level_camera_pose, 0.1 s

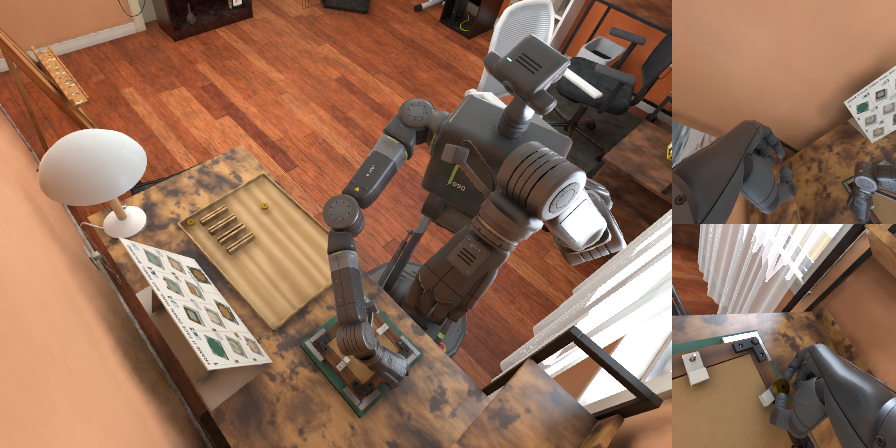R 227 1091 319, 1 100 -1, 96 -1 -27, 11, tips 18 28 106, 18 63 107, 6 43 73, -10 41 65, -21 39 59. L 176 524 258, 0 100 0, 75 0 66, 6, tips 17 -32 106, 18 -62 108, 6 -43 74, -10 -41 66, -22 -39 59. Base. Camera 1145, 7 81 59, 100 -8 0
R557773330501600499596499473011t500500500i500500500m500500500r500500500l500500500 L544631315500600500575500566006t500500500i500500500m500500500r500500500l500500500 B500500500

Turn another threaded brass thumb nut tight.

R557773330500600499596500473000t500503499i500496499m500500497r500500499l500500498 Lt500500501
